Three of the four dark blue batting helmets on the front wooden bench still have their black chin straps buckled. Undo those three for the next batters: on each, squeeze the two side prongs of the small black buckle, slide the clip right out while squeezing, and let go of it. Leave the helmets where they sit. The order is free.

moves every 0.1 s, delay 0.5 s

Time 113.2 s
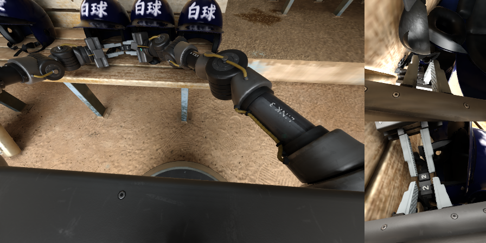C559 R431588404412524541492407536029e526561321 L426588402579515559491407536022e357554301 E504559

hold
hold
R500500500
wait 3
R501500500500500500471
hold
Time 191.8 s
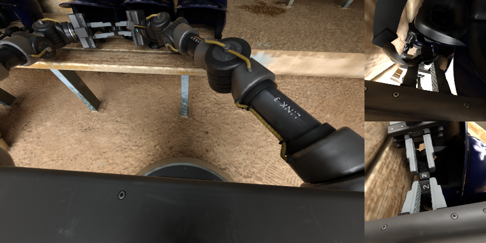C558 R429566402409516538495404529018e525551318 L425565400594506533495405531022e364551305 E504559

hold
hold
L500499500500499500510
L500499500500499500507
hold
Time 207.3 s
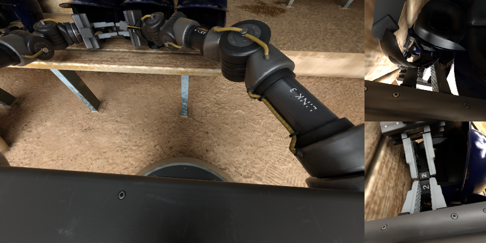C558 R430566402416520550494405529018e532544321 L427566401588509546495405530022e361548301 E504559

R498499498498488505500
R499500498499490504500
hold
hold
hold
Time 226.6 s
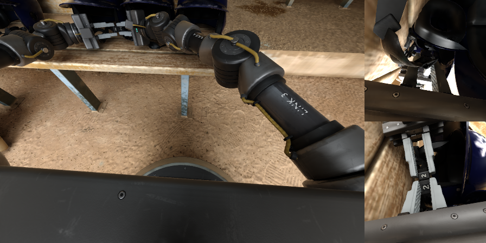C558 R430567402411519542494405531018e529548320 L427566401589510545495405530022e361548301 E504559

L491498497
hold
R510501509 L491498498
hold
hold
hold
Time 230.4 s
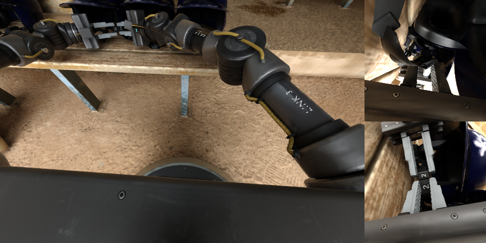C558 R430566402412519544495405530018e531546321 L426566401589509545495405530028e361548301 E504559

R500499499501514496500e506486502 L504499498
R501500499501516495500
R501499499501513496500 L501500499
hold
R501499500500502499500
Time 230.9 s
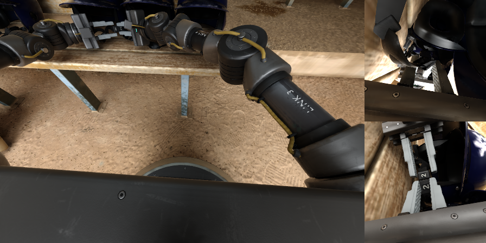C558 R430566402414520547495405531018e532544321 L427566401589509546494405530028e361548301 E504559

L500499500
hold
hold
hold
L500500498
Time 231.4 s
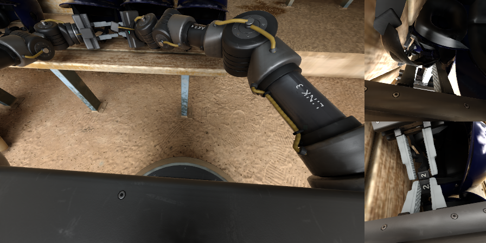C559 R430571406425524562495405530018e533545326 L427571404588509546494405530028e362552305 E504559

L500500497
hold
hold
hold
L501499500500500501472
hold
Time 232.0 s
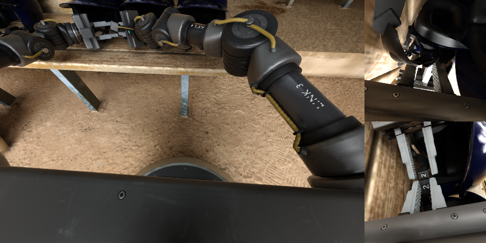C558 R430566402426524563495405531018e532540321 L427566400589509545495405530028e360548301 E504559

hold
hold
hold
hold
hold
hold
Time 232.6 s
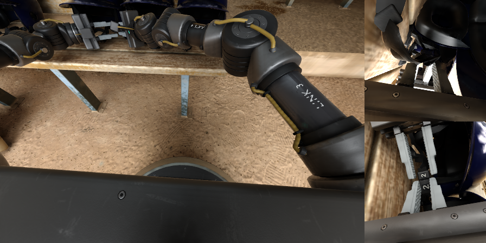C559 R430571406426524562495405531018e533544326 L427570404588510546495405530023e361552304 E504559

R500498500501500500510
R500498500501500500509
hold
R501499499
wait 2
R500500500500497501500
R500500500499492503500
R500500501499489504500
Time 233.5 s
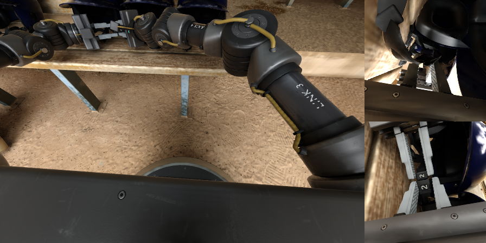C558 R430566402426524563495405530027e532539321 L428566400589510545496405530022e360547301 E504559

R500500500499487505500
R500500499500486505500
R500500500500486505500
R500500499500490504500
R500500499500495502500
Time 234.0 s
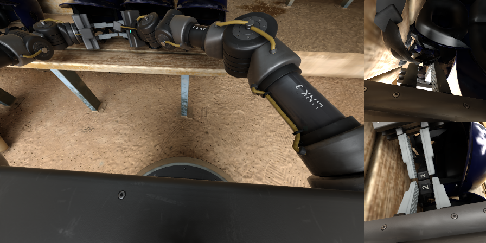C558 R430566402421522557495405531027e533541321 L428566400589510545496405530022e360547301 E504559

hold
hold
hold
hold
R499500500
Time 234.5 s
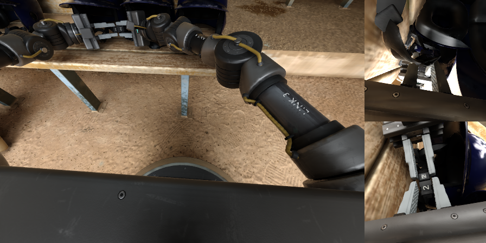C559 R430571406409516538496405530027e531554326 L427571404588510546495405530022e361552304 E504559

hold
hold
hold
R500500499500500500473
hold
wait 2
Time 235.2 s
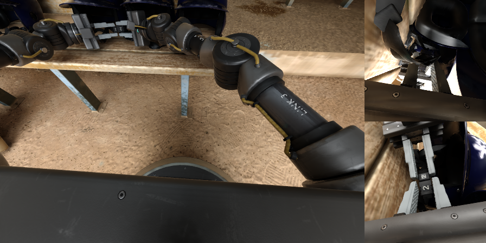C558 R430566402409516539496405530027e529550320 L428566400589510545496405530022e360547301 E504559

hold
hold
R500500500500500500504
hold
hold
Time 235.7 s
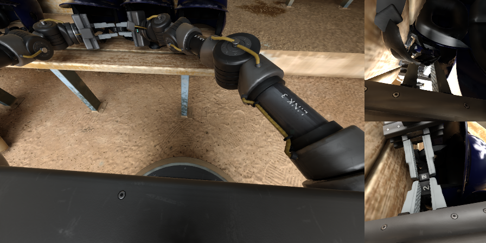C558 R430566401409516539496405530018e529550320 L427566400589510545496405530022e360547301 E504559

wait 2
R502500502 L499499499
R504500503 L497499498
R506500504 L496499498
R507501505 L494499497
R508501505
L493498498
R508500506
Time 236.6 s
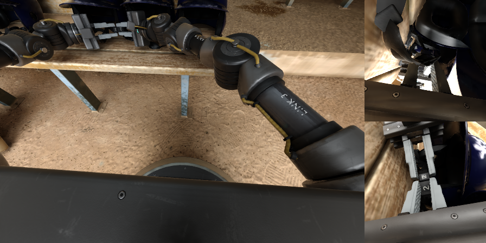C558 R430566401409516539496405530018e529550320 L427566400589510545496405530022e360547301 E504559

hold
hold
R508501507
R509501508 L492499498
hold
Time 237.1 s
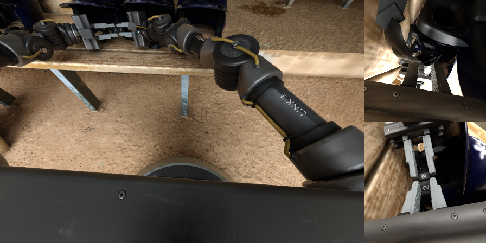C558 R430567401408516537496405530018e529550320 L427566399589510544496405530022e360547300 E504559

hold
hold
hold
hold
L492499498501499498500
L491499498501499497500
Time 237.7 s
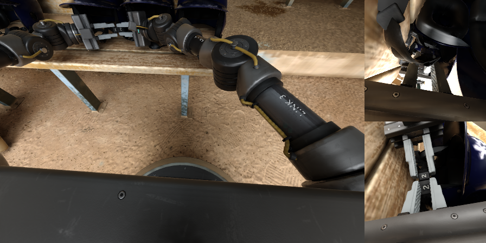C558 R430567401408516537496405530018e528551320 L427566399589510544496405530022e360547300 E504559

R509501507 L491499499499499498500
L492498499497499501500
L493498499498499503500
L493499499500500504500
L493500499503500502500
R509501506 L493500499505499500500
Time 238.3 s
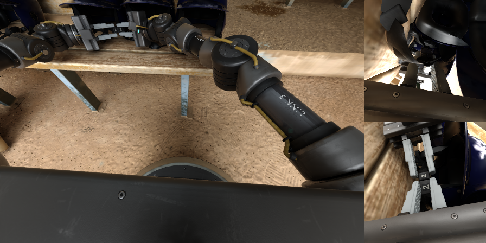C558 R431567401408516537495405530019e529550320 L427566399590508544493405530022e360549300 E504559

L493500499502498499500
L493499499499498499500
hold
L492499499499499499500
hold
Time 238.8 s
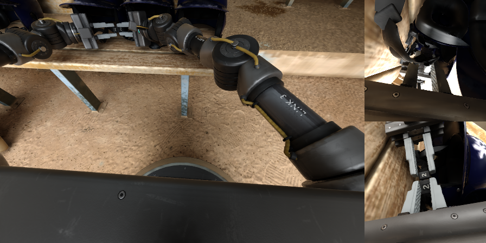C558 R431567401409516537495405530018e529550320 L427566399590510543497404529022e360547301 E504559

hold
L492499499501498499500
R509501507 L492499499501497498500
L492499499499498498500
L492499499496499500500
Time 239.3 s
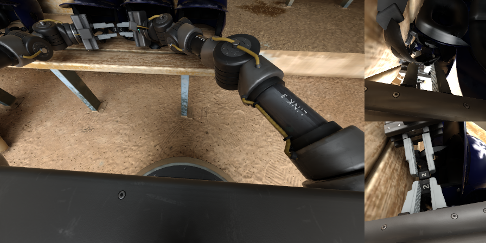C558 R431567401408516537496405530018e530550320 L427566399590509543495405530022e360548300 E504559

L492499499498500503500
L492499499501500505500
L492500499503499503500
L492500499504499500500
L492500499502499498500
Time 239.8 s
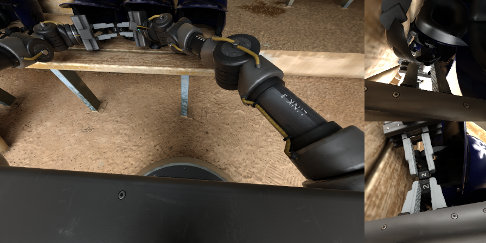C558 R431567401408516537496405530018e530550320 L427566399590509544494405532022e360548300 E504559

L492499499499498498500
hold
hold
R508501507
R505501504500501500496
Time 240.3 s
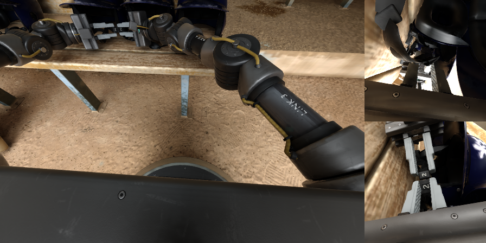C558 R431567401408516537495405530018e530550320 L427566399590510543497404528022e360547300 E504559

hold
hold
R501500500501499501497
hold
R500500500500500500500 L500500500
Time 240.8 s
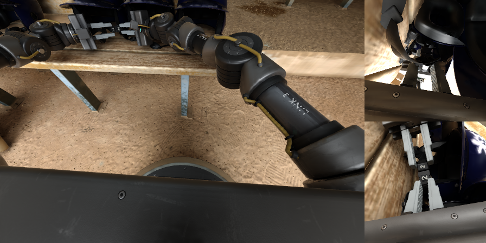C558 R433567403410517539495405531012e531549321 L425565398589509545495405529022e359548299 E504559

hold
hold
hold
hold
R500500500500500500528
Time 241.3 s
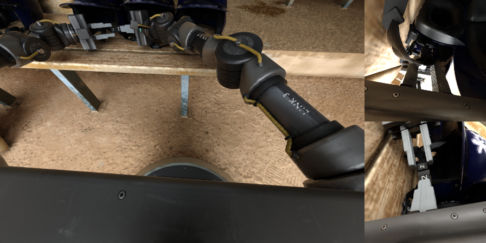C558 R433567403410518539495405531000e531549321 L425566398589509545495405530022e359548299 E504559

hold
hold
hold
hold
hold
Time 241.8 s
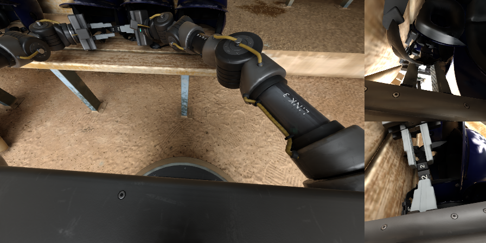C558 R433567403410517539495405531000e531549321 L425566398589509545495405530022e359548299 E504559

hold
R501499499
R502499498
R500497497 L501499500500503499500
R496496495500499501500 L503498500500506498500
R494496495 L504498500500509497500
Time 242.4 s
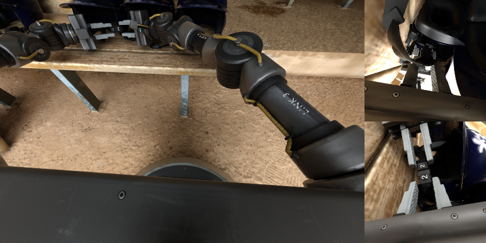C558 R433567403410518539495405531028e530549321 L425566398589509545495405530022e359548299 E504559

R494496494 L504497500501509497500
R496496496 L502498500501507498500
hold
hold
R499500499 L501499499
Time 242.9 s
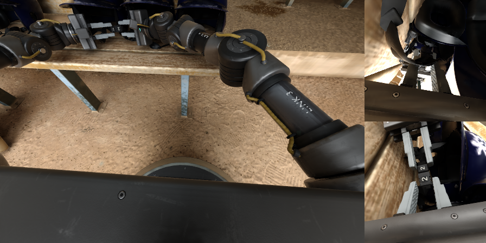C558 R432566402409517539496405531028e532548321 L425565398591508540495405530022e361549302 E504559

E504490
E513465
E525431
E536402
E541387
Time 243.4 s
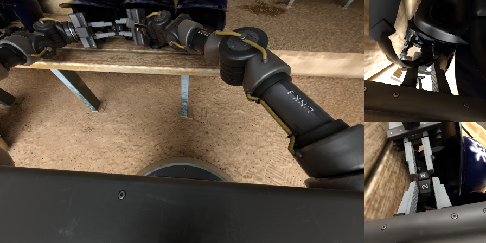C558 R431565400409517539496405531028e532547321 L426565398594506532495405530022e364551305 E504559

E540390
E532412
E519446
hold
hold
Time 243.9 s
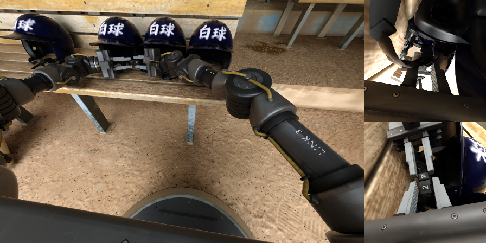C548 R442572403412517545498405531028e538554317 L438572401596505526497405530022e369558312 E509545

hold
hold
hold
hold
R501500502500501500500 L501499502
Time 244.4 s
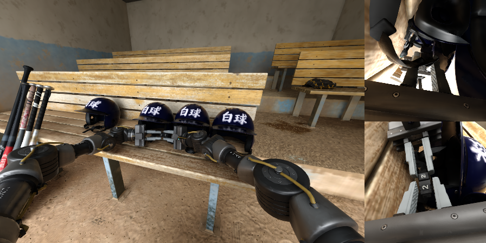C521 R476576407422517561504405531028e554558305 L471576406600505507503405530022e387562331 E518520

R500500504500503500500 L501499504
R500501505500504500500 L501499505
R500500505500504500500 L501500504
R500501506
R499501506500502499500
R498501505 L500499500
R498500505
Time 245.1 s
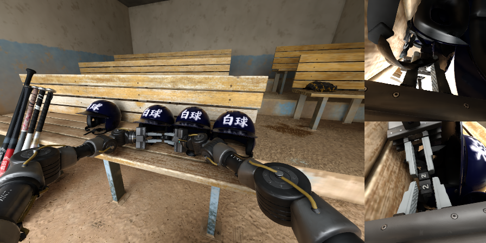C520 R477576408424517563505405531028e553559304 L473576407600505507503405530022e389563333 E518520

R499501503
hold
hold
hold
R500500500500501500472
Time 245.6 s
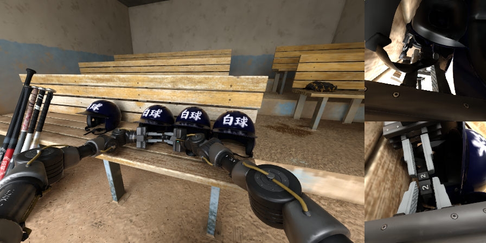C520 R477577411427518566505405531028e547561303 L473576408600505507503405530022e390563333 E518520

hold
hold
hold
hold
hold
